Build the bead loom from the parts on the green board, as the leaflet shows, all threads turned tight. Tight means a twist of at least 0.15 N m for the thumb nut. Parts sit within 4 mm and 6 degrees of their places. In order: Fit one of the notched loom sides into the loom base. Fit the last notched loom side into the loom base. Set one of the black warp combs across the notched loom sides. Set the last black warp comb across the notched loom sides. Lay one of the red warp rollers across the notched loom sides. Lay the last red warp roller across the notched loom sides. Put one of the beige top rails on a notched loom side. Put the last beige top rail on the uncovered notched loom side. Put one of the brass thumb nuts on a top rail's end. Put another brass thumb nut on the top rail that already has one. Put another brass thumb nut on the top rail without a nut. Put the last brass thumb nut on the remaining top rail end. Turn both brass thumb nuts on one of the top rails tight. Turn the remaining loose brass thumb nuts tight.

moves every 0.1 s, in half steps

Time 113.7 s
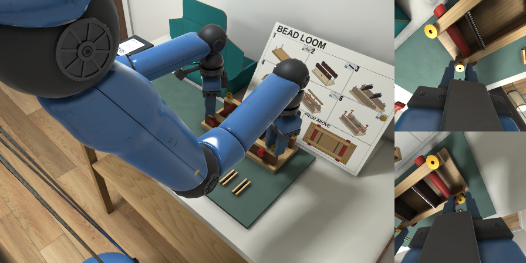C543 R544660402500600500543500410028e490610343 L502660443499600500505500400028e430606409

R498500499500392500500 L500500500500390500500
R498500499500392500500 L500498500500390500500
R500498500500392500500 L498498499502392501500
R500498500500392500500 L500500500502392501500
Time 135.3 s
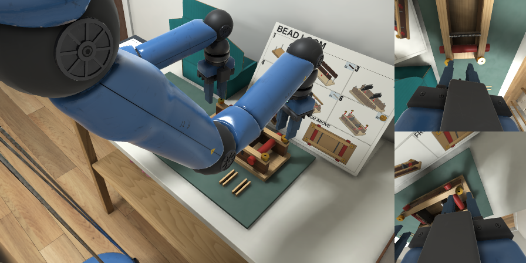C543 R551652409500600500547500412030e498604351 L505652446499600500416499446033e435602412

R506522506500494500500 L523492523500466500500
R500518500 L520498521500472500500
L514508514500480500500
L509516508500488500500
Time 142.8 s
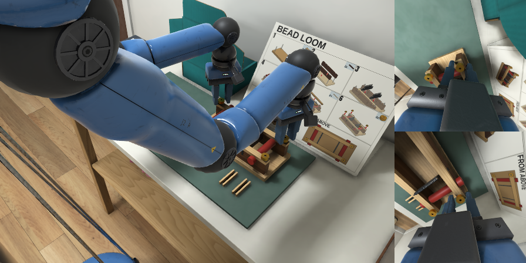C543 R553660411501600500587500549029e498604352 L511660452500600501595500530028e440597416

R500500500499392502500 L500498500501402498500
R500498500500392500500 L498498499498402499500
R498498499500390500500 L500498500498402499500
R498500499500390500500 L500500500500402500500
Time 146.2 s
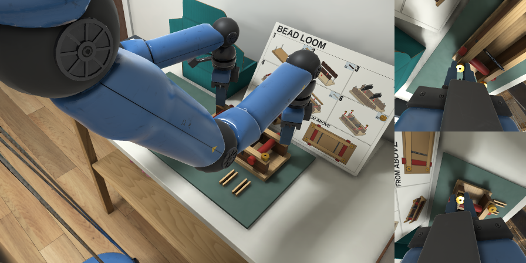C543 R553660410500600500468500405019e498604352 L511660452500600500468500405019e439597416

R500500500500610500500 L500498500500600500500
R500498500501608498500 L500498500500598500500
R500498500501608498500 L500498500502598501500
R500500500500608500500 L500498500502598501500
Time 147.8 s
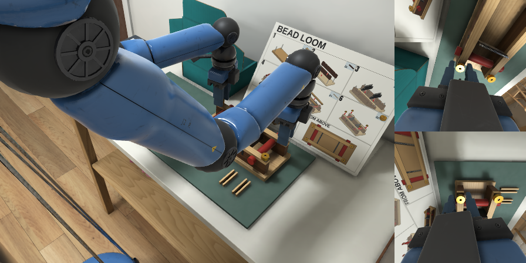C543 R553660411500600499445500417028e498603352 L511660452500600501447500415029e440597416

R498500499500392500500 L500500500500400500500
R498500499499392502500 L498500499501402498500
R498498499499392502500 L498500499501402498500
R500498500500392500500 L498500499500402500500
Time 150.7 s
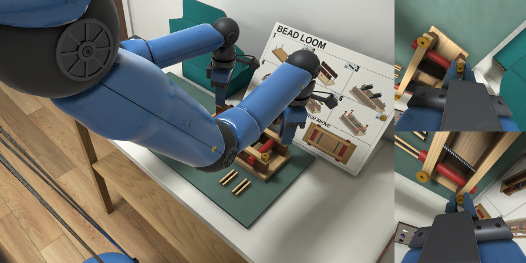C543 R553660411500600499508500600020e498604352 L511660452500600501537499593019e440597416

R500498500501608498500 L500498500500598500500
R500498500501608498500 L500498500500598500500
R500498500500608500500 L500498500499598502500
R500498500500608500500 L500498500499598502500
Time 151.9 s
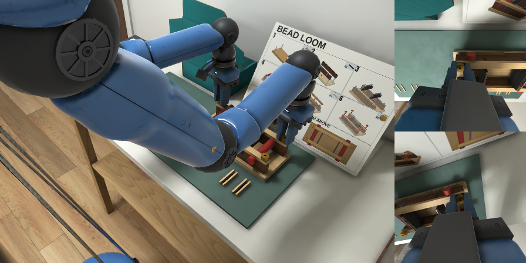C543 R553660411500600500556500417020e498604352 L511660452500600500549500413019e439597416

R500498500500608500500 L500500500501598503500
R498498499500608500500 L500498500502598501500
R498498499500608500500 L500500500500598500500
R500498500500608500500 L500500500500598500500
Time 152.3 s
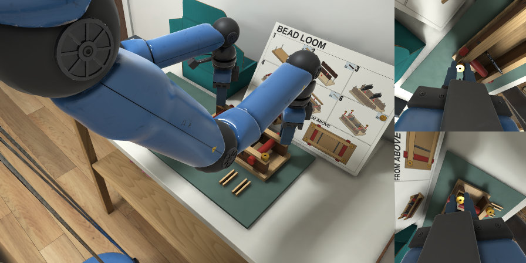C543 R553660410500600500477500403020e498604352 L511660452500600500477500403019e440597416

R500498500500608500500 L500500500500598500500
R500498500499608497500 L500500500500598500500
R500498500499608497500 L500500500500600500500
R500498500500610500500 L500500500500600500500
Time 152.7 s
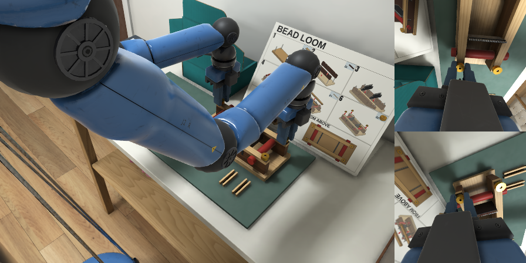C543 R553660410500600499413500450020e498604352 L511660452500600500417500444019e440597416

R500498500501610498500 L500500500500598500500
R500498500501608498510 L500500500500598500510
R500498500501608498508 L500500500500598500509
R500498500501594498500 L500500500500584500500
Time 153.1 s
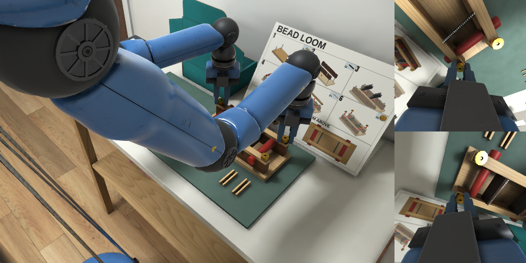C543 R553660410500600499402500520020e498604352 L511660452500600500400500506019e439597416

R500498500500518500500 L500500500500516500500
R498500499500436500500 L500500500500442500500
R500500500500398500500 L500498500500408500500
R500500500500390500500 L498498499500402500500
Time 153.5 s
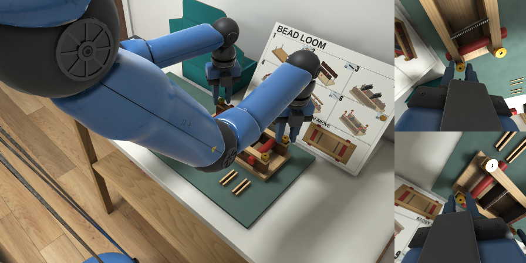C543 R553660411500600500401500484028e498604352 L511660452500600500404500474028e440597416

R498500499500390500500 L498498499500402500500
R498500499500392500500 L498500499500402500500
R500500500500392500500 L500500500500402500500
R500498500500392500500 L500500500500402500500
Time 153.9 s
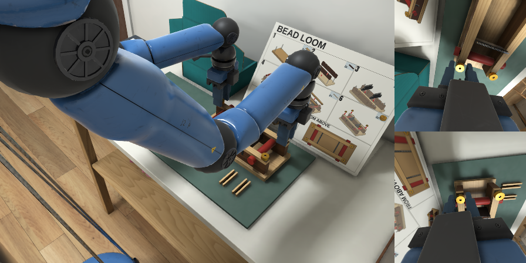C543 R553660411501600500437500423028e498604352 L511660452500600500440500420028e440597416

R500500500499392502500 L500498500500402500500
R498500499499392502500 L500498500500402500500
R500498500500392500500 L500500500501400498500
R500498500500392500500 L498500499501400498500
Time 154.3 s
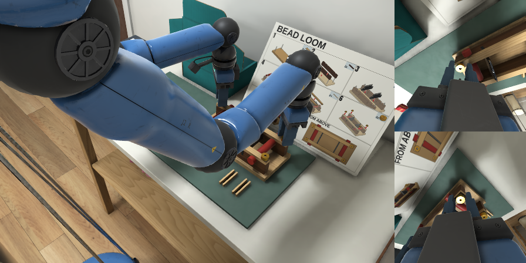C543 R553660411500600500523500403028e498604352 L511660452500600501520501402028e440597416

R498500499500392500500 L498500499500402500500
R498500499500392500500 L500498500500402500500
R500500500500392500500 L500498500500402500500
R500498500500392500500 L501500498498402499500
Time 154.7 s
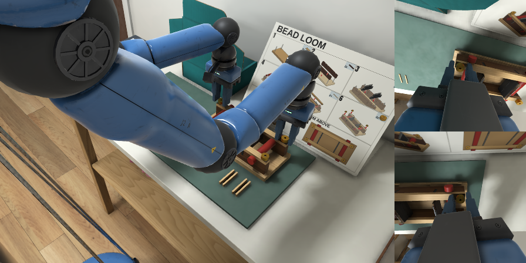C543 R553660411500600500587500451028e498604352 L511660452499600501581501441028e440597416

R500498500498392499500 L500500500501402498500
R500500500498392499500 L500500500501402498500
R500500500499390502500 L498500499500402500500
R498500499499392502500 L498498499500402500500
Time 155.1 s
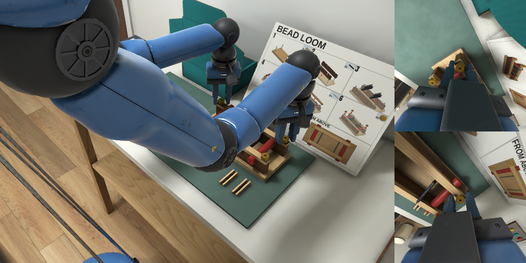C543 R553660411500600499595500531028e498604352 L511660452499600501599500512028e440597416

R500498500500392500500 L500498500501402498500
R500498500500392500500 L500500500501402498500
R498500499500392500500 L500500500498402499500
R498500499500392500500 L500498500498402499500
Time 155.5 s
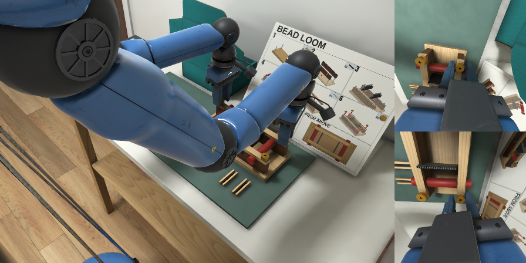C543 R553660410500600500543500590028e498604352 L511660452500600500565500576028e440597416

R500500500500392500500 L500498500500402500500
R500498500500390500472 L498500499500402500472
R500498500500390500500 L498500499501402498500
R500500500500400500500 L500500500501408498500
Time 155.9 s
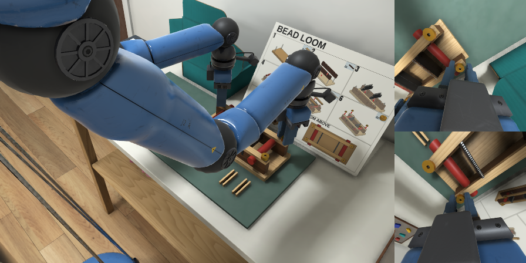C543 R553660410500600500463500593020e498604352 L511660452500600501497499600021e439597416

R500500500500438500500 L500498500500442500500
R500500500500478500500
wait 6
R500502500
hold
hold
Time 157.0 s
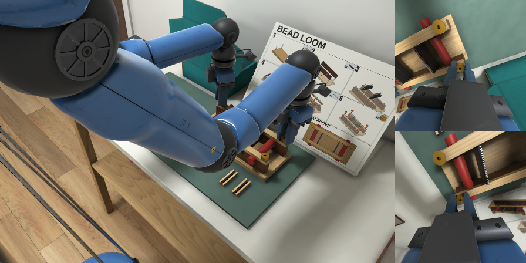C543 R553660410500600500447500585020e498604352 L511660452500600501480499598020e440597416

R500502500500546500500 L500498500500542500500
R500502500500592500500 L500498500500582500500
R500502500500608500500 L500498500500596500500
R500502500500608500500 L500498500500598500500
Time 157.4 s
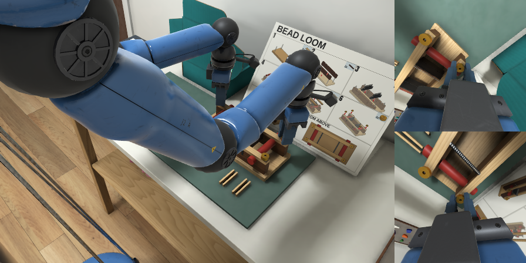C543 R553660410500600500498500600020e498604352 L511660452500600501529499596020e439597416

R500502500500610500500 L501498498500598500500
R500502500500610500500 L501498498502598501500
R500502500501610498500 L501498498501600503500
R500502500501610498500 L501498498499600502500
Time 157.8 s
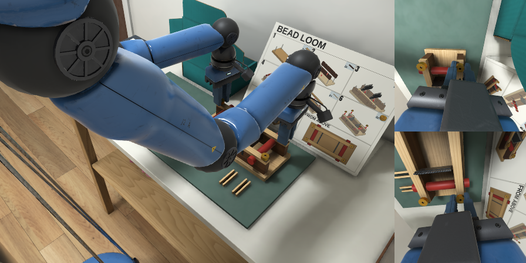C543 R553660410500600500571500570020e498604352 L511660452500600501586500551020e440597416

R500502500500610500500 L501498498500598500500
R500502500500610500500 L500498500500598500500
R500502500501610498500 L500498500499598502500
R500502500501610498500 L498498499499598502500
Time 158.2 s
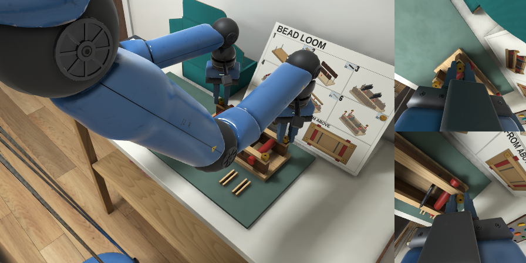C543 R553660410500600499600500495020e498604352 L511660452500600501598500479020e439597416

R500502500501610498500 L498498499499598502500
R500502500501610498500 L498498499501598503500
R500502500501610498500 L498498499502598501500
R500502500500608500500 L498498499502598501500
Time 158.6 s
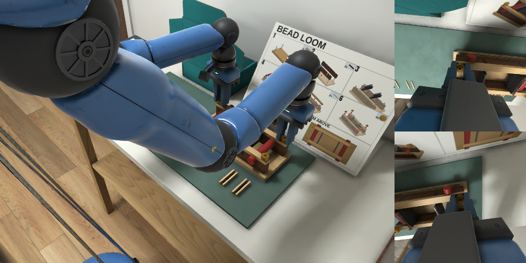C543 R553660410500600500564500423020e498604352 L511660452500600501557500418020e439597416

R500502500500610500500 L498498499501598503500
R500502500501610498500 L500498500501598503500
R500502500501610498500 L500498500501600503500
R500502500500610500500 L500498500500600500500
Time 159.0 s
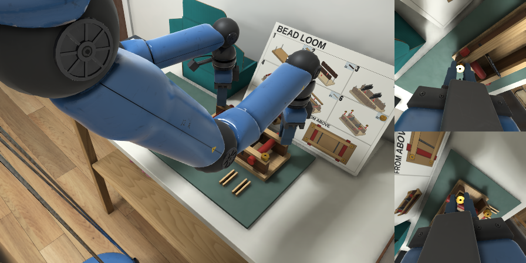C543 R553660410500600500488500401020e498604352 L511660452500600500486500401020e440597416

R500502500500610500500 L500498500500598500500
R500502500500610500500 L500498500500598500500
R500502500500608500500 L500498500500598500500
R500502500501608498500 L500498500502598501500
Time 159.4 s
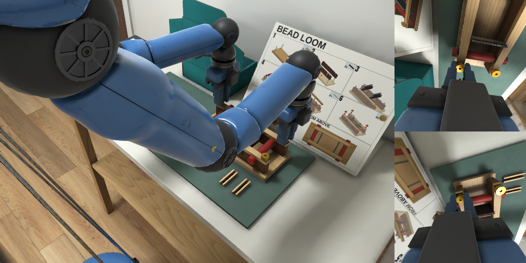C543 R553660410500600500419500442020e498603352 L511660452500600500423500437020e439597416

R500502500501610498500 L500498500502598501500
R500502500500610500510 L500498500500598500510
R500502500500610500508 L500498500499598502508
R500502500499594497500 L500498500501584503500
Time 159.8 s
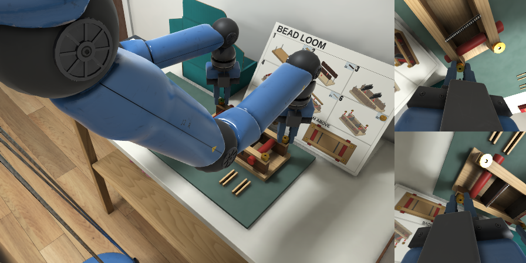C543 R553660410500600500402500520020e498603352 L511660452500600500400500506024e440597416

R500502500500518500500 L500500500500516500500
R500502500500436500500 L500502500500442500500
R500498500500398500500 L499500502500408500500
R498498499500392500500 L498498499501402498500
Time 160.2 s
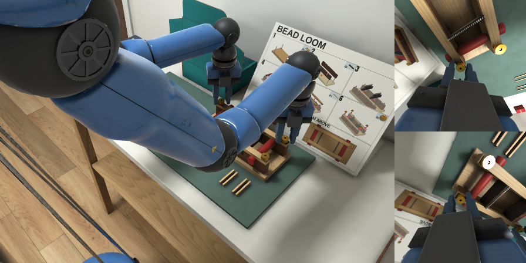C543 R553660411500600500400500494028e498604352 L511660452500600500402500482028e440597416

R498498499500392500500 L498500499501402498500
R498500499500392500500 L498500499500402500500
R500500500500392500500 L500498500500402500500
R500500500500392500500 L500500500500402500500
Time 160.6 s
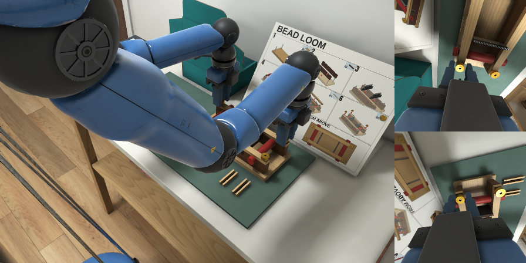C543 R552660410500600500429500430028e498604352 L511660452500600501432500426028e440597416

R500500500500392500500 L500500500500402500500
R500500500499392502500 L500500500500402500500
R500498500499390502500 L500498500501402498500
R500498500500392500500 L498498499501402498500
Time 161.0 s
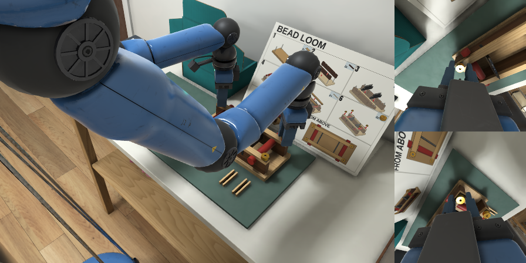C543 R553660411500600500513500401028e498603352 L511660452500600501510501400028e440597416

R500498500500392500500 L498500499498402499500
R498500499500392500500 L500500500498400499500
R498500499500392500500 L500500500500400500500
R500500500500392500500 L500500500500402500500
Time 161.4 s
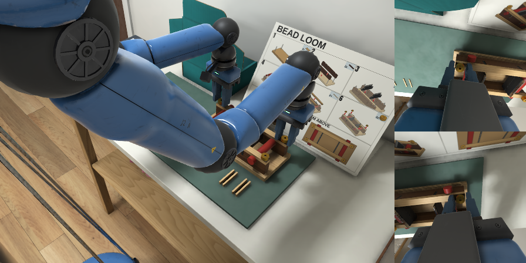C543 R553660410500600500581500442028e498604352 L511660452500600500575500434028e440597416

R500498500500390500500 L500498500501402498500
R500498500500392500500 L500498500501402498500
R498500499498392499500 L498500499500402500500
R500500500498392499500 L500500500500402500500
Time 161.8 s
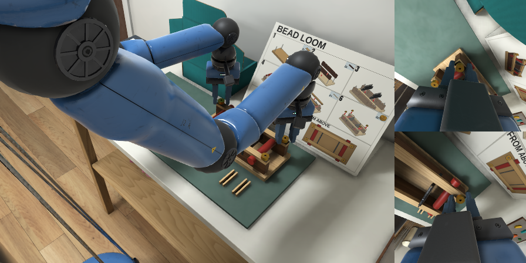C543 R553660410501600500598500520028e498604352 L511660452500600501600500503028e440597416

R500500500499392502500 L500500500500402500500
R500498500499392502500 L500500500501402498500
R500498500500392500500 L498498499501402498500
R500500500500392500500 L498498499500402500500
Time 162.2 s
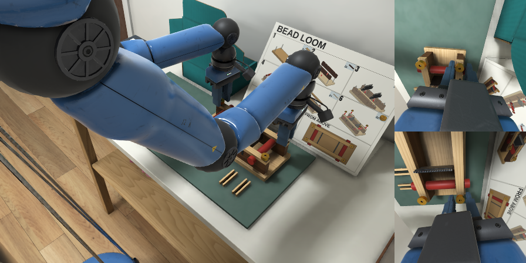C543 R553660411500600499552500586028e498604352 L511660452500600501572500570028e439597416

R498500499500392500500 L500498500500402500500
R498498499500390500472 L500500500501402498472
R500500500500390500500 L500500500501402498500
R500500500500400500500 L500500500500408500500
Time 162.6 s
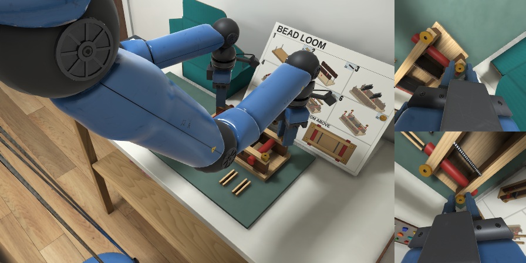C543 R553660411501600500472501596028e498604352 L511660452500600501505499600028e440597416

R500500500500438500500 L500498500500444500500
L498500499500480500500
hold
R498500499500500500500
